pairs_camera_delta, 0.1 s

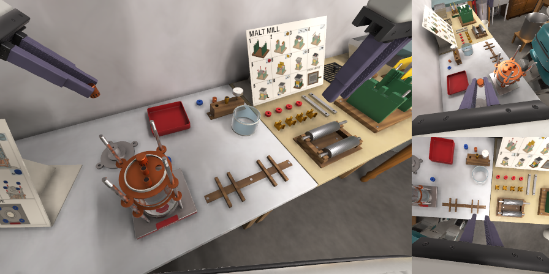R 255 -87 332, -5 52 85, 94 -26 21, 24. L -245 -106 357, 64 40 66, 17 76 -62, 20. Base. Head -4 51. Camera 522, 0 -63 -78

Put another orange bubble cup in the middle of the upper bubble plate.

R: position x=+0 y=+0 z=+0 | L: position x=+21 y=+13 z=-22 rotation rx=+0.0 ry=+12.0 rz=+14.8 grip=-6
